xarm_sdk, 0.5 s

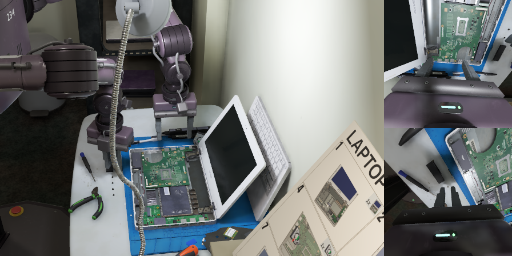R 334 67 43, 0 0 -100, 100 -10 0, 14. L 475 182 88, 0 1 -100, -94 -34 -1, 72. Base. Camera 718 -893 916, -14 79 -59, 98 21 4
right.set_servo_cartesian([333.7, 67.2, 43.4, -179.9, -0.1, 84.5])
right.set_gripper_position(108)
left.set_servo_cartesian([474.6, 182.3, 87.8, -179.7, 0.3, -69.9])
left.set_gripper_position(556)
base.move(0.0, 0.0, 0.0)

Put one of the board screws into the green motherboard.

right.set_servo_cartesian([334.0, 67.6, 37.2, -179.9, 0.0, 84.8])
left.set_servo_cartesian([474.6, 182.4, 87.6, -179.7, 0.3, -69.9])
base.move(0.1, 0.1, 0.0)
